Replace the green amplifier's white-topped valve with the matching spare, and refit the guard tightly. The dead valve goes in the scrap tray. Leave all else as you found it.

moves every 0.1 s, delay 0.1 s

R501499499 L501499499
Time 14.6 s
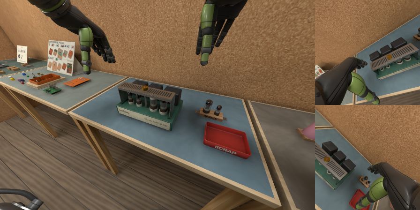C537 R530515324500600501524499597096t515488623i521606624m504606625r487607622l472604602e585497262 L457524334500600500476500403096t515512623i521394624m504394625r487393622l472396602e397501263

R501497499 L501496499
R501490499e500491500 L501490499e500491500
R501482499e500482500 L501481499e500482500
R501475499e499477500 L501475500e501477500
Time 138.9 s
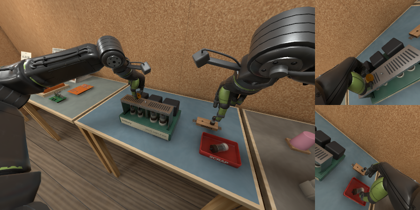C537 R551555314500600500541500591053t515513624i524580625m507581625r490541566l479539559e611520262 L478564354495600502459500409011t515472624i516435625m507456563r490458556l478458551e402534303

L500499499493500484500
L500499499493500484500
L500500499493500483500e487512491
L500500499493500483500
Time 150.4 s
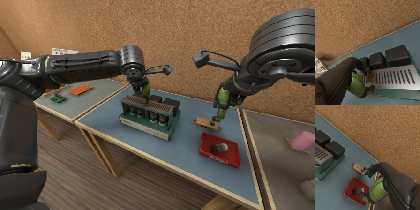C537 R551555314500600500541500591053t515513624i524580625m507581625r490541566l479539559e610520262 L487569350500600500502500400034t515484624i524435626m506435625r490460566l479461560e413528309

Lt501493500i499503499m500502499r500500499l500500499
Lt501487499i499505498m500504498r500500497l501500497
L500500498t501483497i499508498m499507497
L500500498500503500500r500500497l501499497
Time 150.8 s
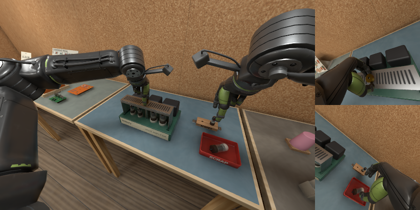C537 R551555314500600500541500591053t515513624i524580625m507581625r490541566l479539559e610520262 L487569350500600500502500400024t516475624i524436625m506436625r490460564l479461558e413528308

L500500497499516500500t501488497i499511497m500510497r500500497l501500497
L500500497499529500500l501500498
L500500498500536500500i498511497r500500497l500500498e478514491
L500500497500538500500l500500498
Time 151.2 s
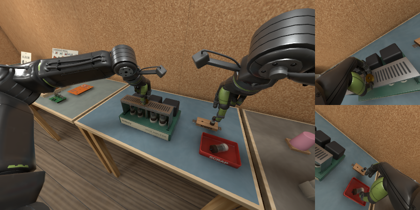C537 R551555314500600500541500591053t515513624i524580625m507581625r490541566l479539559e610520262 L487569350500600500473500404020t516473623i525438625m507438625r490460561l479461555e408531307

L500500497500537500500r500499497l500500498
L500500497499538500500l500499498
L499500497499538501500
L499500497500538500500r500499498
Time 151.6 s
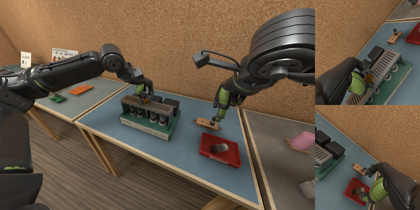C537 R551555314500600500541500591053t515513624i524580625m507581625r490541566l479539559e610520262 L487569350500600500432500427020t516473623i524438625m507438625r490459558l479461553e402537304

L499500497500538500500
L499500497499537500500r500499499l500499499e509508509
L498500497499537501500
L498501498499535500500r499499499l500499499
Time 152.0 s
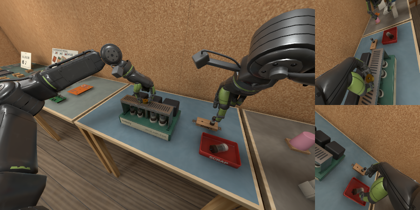C537 R551555314500600500541500591053t515513624i524580625m507581625r490541566l479539559e610520262 L487569350500600500404500474020t515473623i524438625m507438625r490458557l478460552e403542307

L498500498499523500500
L498500498
hold
hold
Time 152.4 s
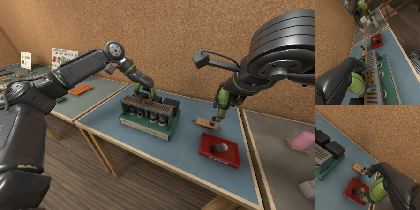C537 R551556314500600500541500591053t515513624i524580625m507581625r490541566l479539559e610520262 L487569350500600500400500507020t515473623i524438625m507438625r489458556l478459551e408544311

L498500498t501494499i499505499m499504499
L498499498t501500500i500501500m500501500
Lt500502500i500498500m500498500
L498498498t500504500i500496500m501496500
L499498498t500511500i500486499m500486499r500501502l500501501
L501499499t500511500i500481499m500482499r501503503l501502505
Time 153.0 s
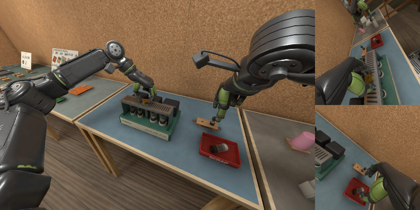C537 R551555314500600500541500591053t515513624i524580625m507581625r490541566l479539559e610520262 L487569349500600500400500507027t515476624i524435626m507434626r489458556l478459551e408544311

L503499499t500507501i500487500r500501506l500501504
L504499499i500496500m500495500r500501504l501502504
L504499499l501501504
L505499499m500502501r500500502l501501504
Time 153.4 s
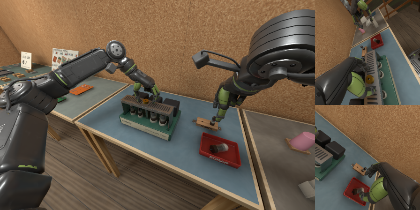C537 R551555314500600500541500591053t515513624i524580625m507581625r490541566l479539559e611520262 L488569350500600499400500507051t515486624i524420625m507419625r490460561l478461556e409544311

L506500498r500500502l500499503
L507500499r500500502l500500502
L509500503r500500502
L511500507r500500502
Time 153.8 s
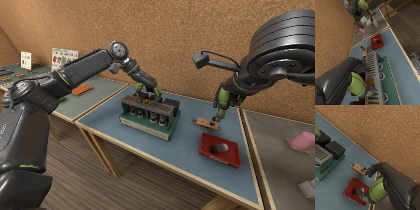C537 R551555314500600500541500591053t515513624i524580625m507581625r490541566l479539559e611520262 L491569350500600499400500507051t515487625i524421625m507420626r490460564l478461559e411544312

L512500507501500500500r500500502e511497505
L514499504e510496504
L515499499t499491499e508496503
L515499494t501489499
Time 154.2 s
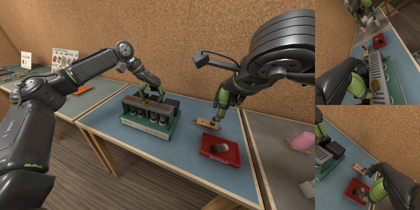C537 R551555314500600500541500591053t515513624i524580625m507581625r490541566l479539559e611520262 L495569353499600500400499507058t514493625i524421625m507420626r490460566l478461560e415543314

L512498489t504488499
L508498486t507489500
L501498486t508493500
L495498486t510497501
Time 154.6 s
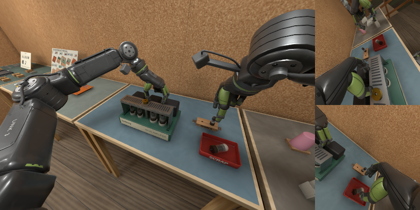C537 R551556314500600500541500591053t515513624i524580625m507581625r490541566l479539559e610520261 L499569350500600500400500508047t509482623i524421625m507420626r490460566l478461560e416542314

L489499491t507502501
L487500496t504505501
L487500500t502508501
L487500504t499511501
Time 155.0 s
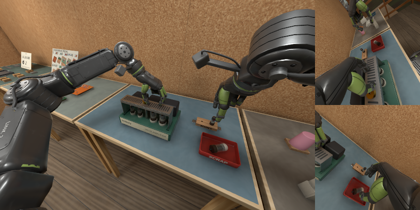C537 R551555314500600500541500591053t515513624i524580625m507581625r490541566l479539559e610520262 L495569346500600500400500507040t521475623i524421625m507420626r490460566l478461560e412543313

L489500508t496513501
L492500512t492514501
L497500513t490512501
L503500512t489507500
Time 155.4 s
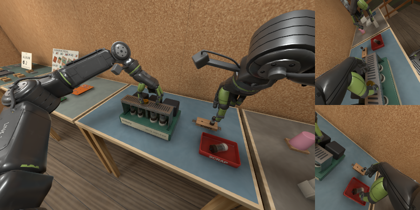C537 R551555315500600500541500591053t515513624i524580625m507581625r490541566l479539559e611520263 L492569350500600500400500507054t523489624i524421625m507420626r490460566l478461560e411543313

L509500508t489500500
L512499503t493497499
L513498498t496495500
L512498494t499494500
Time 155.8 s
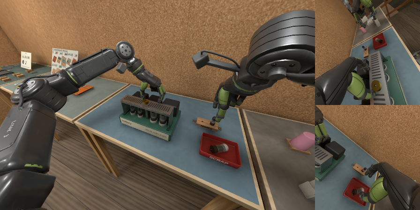C537 R551556314500600500541500591053t515513624i524580625m507581625r490541566l479539559e610520262 L496569352500600500400500507057t510493624i524421625m507420626r490460566l478461560e415543314

L509498490t503493500
L506499488t506493500
L501499487t510493501e495497497
L496499486t513495501
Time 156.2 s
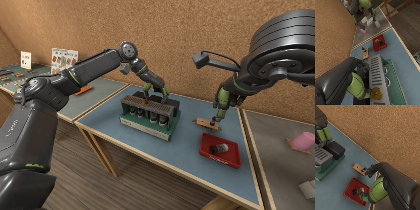C537 R551555314500600500541500591053t515513624i524580625m507581625r490541566l479539559e610520261 L499569349500600500400500508050t504486623i524421625m507420626r490460566l478461560e416543315

L490499488t515499502
L486500492t515505502
L484500498t510509501
L483501504t504512501
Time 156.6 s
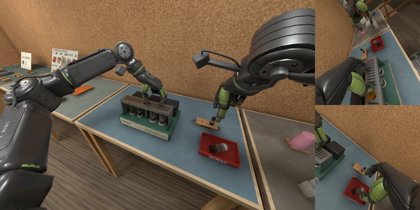C537 R551555314500600500541500591053t515513624i524580625m507581625r490541566l479539559e610520262 L495569346500600500400500508041t520476624i524421625m507420626r490460566l478461560e412543314

L483501509t499512501
L484500511t496509500
L491499507t494504500
Lt494499500
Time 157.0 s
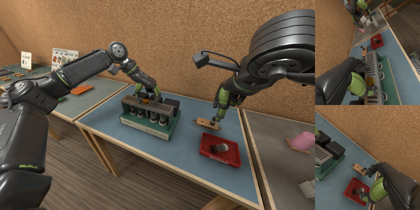C537 R551555315500600500541500591053t515513624i524580625m507581625r490541566l479539559e611520262 L489569350500600500400500507054t521489625i524421625m507420626r490460566l478461560e410544312

Lt496497500
hold
L501499499t499498500
L508499503
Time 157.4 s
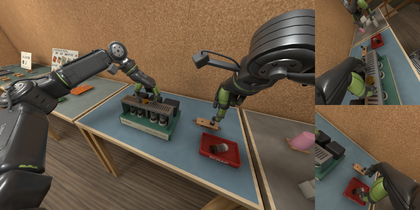C537 R551555314500600500541500591053t515513624i524580625m507581625r490541566l479539559e611520262 L489569350500600500400500507052t516487625i524421625m507420626r490460566l478461560e410544312

L515499506
L516499505
L515499503
L514499498t500492499
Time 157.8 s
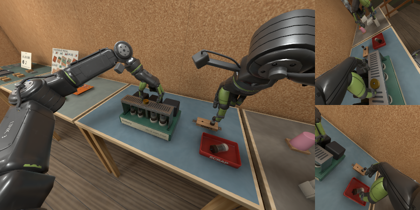C537 R551555314500600500541500591053t515513624i524580625m507581625r490541566l479539559e611520262 L493569352499600500400499507057t515492625i524421625m507420626r490460566l478461560e414544314

L514499493t501490499e506496502
L512498489t504489500
L508498486t507490500
L501499485t508493500
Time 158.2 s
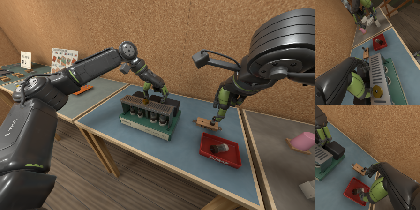C537 R551555314500600500541500591053t515513624i524580625m507581625r490541566l479539559e610520261 L499569351499600500400499508051t508486623i524421625m507420626r490460566l478461560e416542315

L496499486t511496501
L490499490t510502501
L486499494t507506501
L485500499t504509501
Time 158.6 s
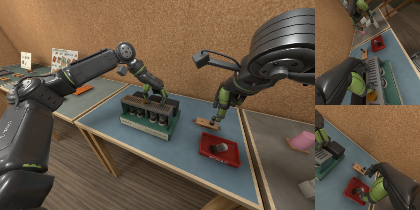C537 R551555314500600500541500591053t515513624i524580625m507581625r490541566l479539559e610520262 L497569347500600500400499508040t518475623i524421625m507420626r490460566l478461560e413542314

L486500504t501511501
L489500508t497513501
L493500511t493513501
L498500512t492510501
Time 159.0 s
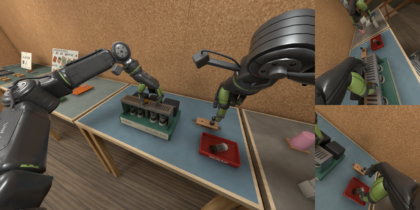C537 R551555315500600500541500591053t515513624i524580625m507581625r490541566l479539559e610520262 L493569348499600500400499507046t525482624i524421625m507420626r490460566l478461560e411543313

L504500511t490505500
L509499507t490499500
L511499503t492496500
L512498498t495493500
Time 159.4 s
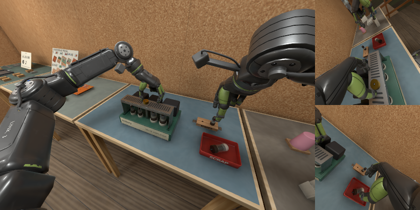C537 R551555314500600500541500591053t515513624i524580625m507581625r490541566l479539559e611520262 L494569352500600500400500507059t514495624i524421625m507420626r490460566l478461560e414543314

L512498494t499492500e506495502
L510498490t502491500
L507498487t506490500
L502499486t509491500
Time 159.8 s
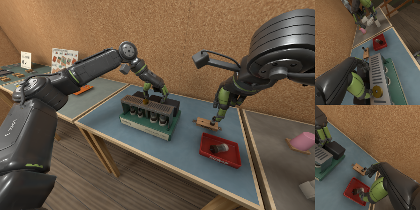C537 R551555314500600500541500591053t515513624i524580625m507581625r490541566l479539559e611520261 L499569350500600500400500507053t505489624i524421625m507420626r490460566l478461560e416542315

L496499486t512495500
L490499489t513500501
L486499494t511504501
L484500499t507508501
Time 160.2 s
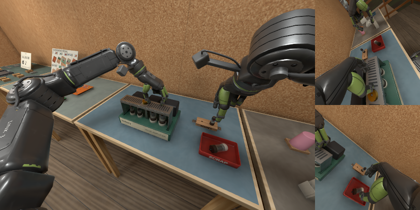C537 R551555314500600500541500591053t515513624i524580625m507581625r490541566l479539559e610520262 L497569347500600500400500508041t514476623i524421625m507420626r490460566l478461560e413542314

L485501504t503511501
L489500508t499513501
L492500511t495513501
L498500512t493511501
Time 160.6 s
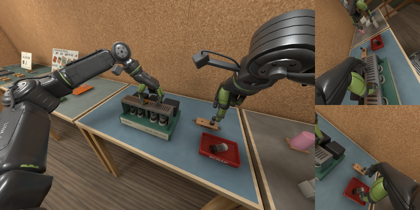C537 R551555315500600500541500591053t515513624i524580625m507581625r490541566l479539559e610520262 L493569348500600500400500507046t525481624i524421625m507420626r490460566l478461560e411543313

L503500512t492506501
L508500508t490501500
L511499503t490496500
L513498498t492492500
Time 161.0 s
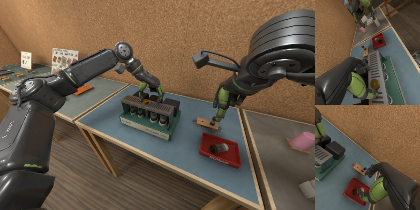C537 R551555315500600500541500591053t515513624i524580625m507581625r490541566l479539559e611520262 L494570352500600500400500507061t517496624i524421625m507420626r490460566l478461560e414544314

L513498494t495489500
L511498490t499487500e502496500
L508498488t504487500
L502498486t508489500
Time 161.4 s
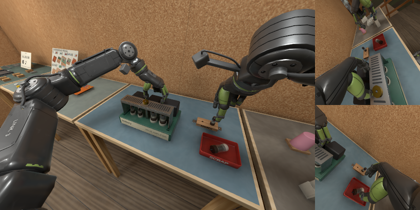C537 R551555314500600500541500591053t515513624i524580625m507581625r490541566l479539559e611520261 L499569350500600500400500507054t505489624i524421625m507420626r490460566l478461560e416543315

L495499486t510493501
L490499490t511499501
L486500494t510504501
L484500498t507508501
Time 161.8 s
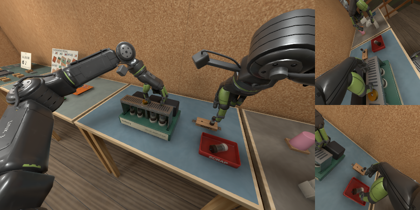C537 R551555314500600500541500591053t515513624i524580625m507581625r490541566l479539559e610520262 L497569347500600500400500508040t512475623i524421625m507420626r490460566l478461560e413542314

L483500503t504512501
L483500508t499515502
L483501512t495516501
L487501510t492517501
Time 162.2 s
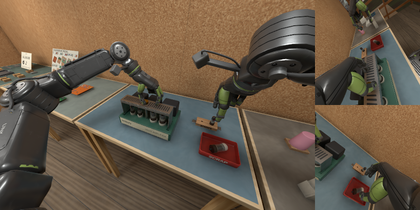C537 R551555315500600500541500591053t515513624i524580625m507581625r490541566l479539559e610520262 L491569348500600500400500507044t525479624i524421625m507420626r490460566l478461560e410544313

L494500504t491509500
Lt496499500
Lt498495500
hold
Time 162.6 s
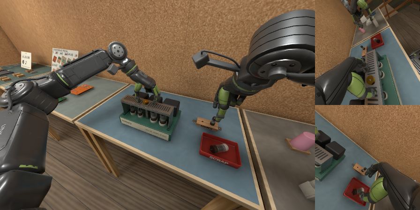C537 R551555314500600500541500591053t515513624i524580625m507581625r490541566l479539559e611520262 L489569350500600500400500507055t515491624i524421625m507420626r490460566l478461560e410544312

L500499499
L500499495500496500500t500498500
L501499486500489500500
L506499485500483500500e487493490
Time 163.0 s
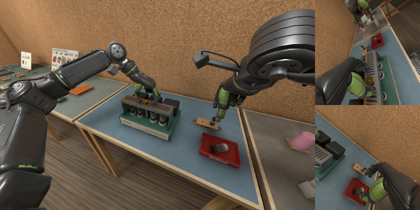C537 R551555314500600500541500591053t515513624i524580625m507581625r490541566l479539559e610520262 L489569348500600500400500503051t515486624i524421625m507420626r490460566l478461560e409544311

L513499492500481500500
L515498504500481500500
L512499514500482500500
L504499519501482500500
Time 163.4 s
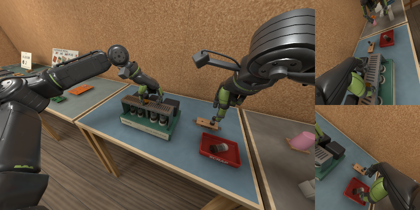C537 R551555314500600500541500591053t515513624i524580625m507581625r490541566l479539559e611520262 L493569347499600500402499478050t515486624i524421625m507420626r490460566l478461560e407541310

L497499521501481500500
L490499521501481499500t492493500
L483499518501482499500t490490500
L480499510501482500500t488487500e486495489
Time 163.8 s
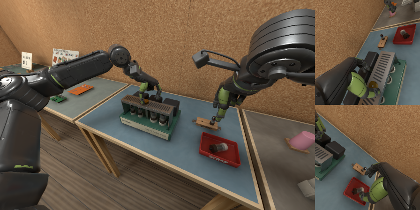C536 R551555315500600500541500591053t515513624i524580625m507581625r490541566l479539559e611520263 L492569355500600499414499449060t525496624i524421625m507420626r490460566l478461560e407539310

L483499496501482500500t488485499
L491499484501482500500t497496499
L500499479500482500500t501502500
L504499483500476500500
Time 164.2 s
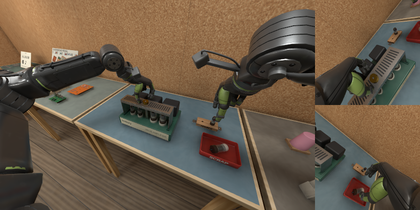C537 R551555314500600500541500591053t515513624i524580625m507581625r490541566l479539559e611520262 L486570353500600500429500430046t511481624i524421625m507420626r490460566l478461560e402537304

L504499492500465501500
L502499498500457500500e521479507
L501499500500454500500t501501500
L500498499501465500500
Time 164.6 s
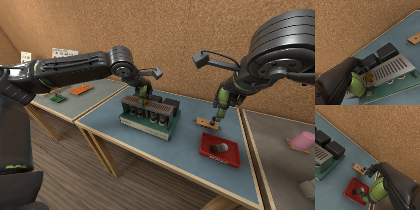C537 R551555315500600500541500591053t515513624i524580625m507581625r490541566l479539559e611520262 L487570350500600500478500403049t514485624i524421625m507420626r490460566l478461560e406531306

L501498499501483500500
L500499499500495500500
hold
hold
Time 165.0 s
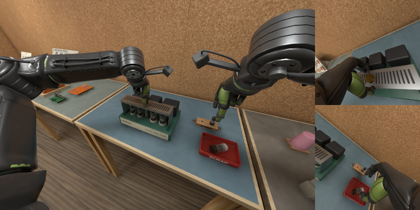C537 R551555314500600500541500591053t515513624i524580625m507581625r490541566l479539559e610520262 L487569350500600500502500400050t515486624i524421625m507420626r490460566l478461560e412527308

hold
Lt500495500i500505500m500506500
hold
Lt500495500i500505500m500506500
Lt500496500i500505500m500506500
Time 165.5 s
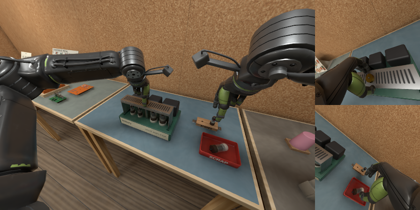C537 R551555314500600500541500591053t515513624i524580625m507581625r490541566l479539559e610520262 L487570350500600500502500400043t515482624i524424625m507425626r490460566l478461560e413527308

Lt500496500i500505500m500506500
Lt500496500i500504500m500506500
Lt500496500i500504500m500506500
Lt500496500i500504500m500506500
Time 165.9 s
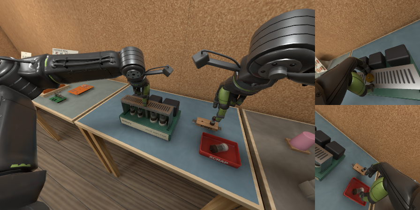C537 R551555314500600500541500591053t515513624i524580625m507581625r490541566l479539559e610520262 L487570350500600500502500400033t515478624i524429625m506431626r490460566l478461560e413527308

Lt500496500i500504500m500506500
Lt500495500i500504500m500501499
Lt500495500i500504500
Lt499500500i500505500
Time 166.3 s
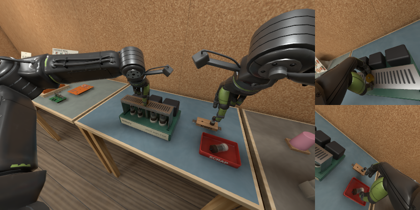C537 R551555314500600500541500591053t515513624i524580625m507581625r490541566l479539559e611520262 L487570350500600500501500400023t515473625i524435625m507436626r490460566l478461560e413527308

Lt501488497i499505499m499509498r500500499l501499499
Lt502478492i498510496m499514495r500500497l501500497
L500499498500502500500t503475491i498511495m499514494
L500499498500512500500t503475491i498512496m500514494r500500497l501500497
L500499499500523500500t502476492r500500497l501499497e484509494
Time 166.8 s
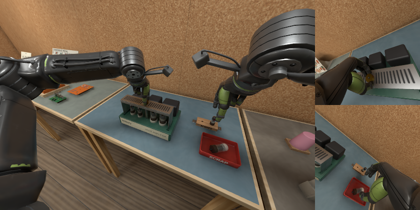C537 R551555314500600500541500591053t515513624i524580625m507581625r490541566l479539559e610520262 L487570350500600500500500400019t515471624i524436625m506437625r490460564l479461557e412527308

L500499499500528500500
L501499498500529500500r500500497l500500498
L501499498499529500500t500474491i498513496r500499497l500500498
L501499498499529500500t501471489i497515495m499516493l500500498
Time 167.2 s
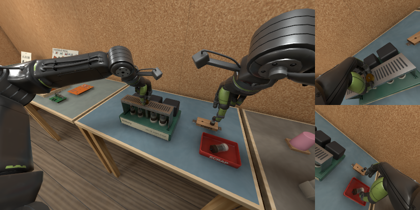C537 R551555314500600500541500591053t515513624i524580625m507581625r490541566l479539559e611520262 L487570350499600500463500407019t517471624i524436625m507437625r490460560l479460554e405532305

L501500498500529500500t501468487i497517494m499518492r500499498l500499498e491510497
L501500498500529500500t501467486i497518494r500499498
L501500497499529500500l500499499
L501500497499529500500t499467485r500499499l500499499
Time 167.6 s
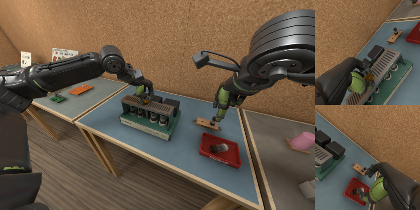C537 R551555314500600500541500591053t515513624i524580625m507581625r490541566l479539559e611520262 L487570350500600500428500431019t519471624i524436625m507438625r490459557l479460552e401537304

L502500496499530500500
L502500496499528500500t496467486i497518493r499499499l500499499
L502500495499522501500
L502500495499515501500t493467486i497519493r499499499
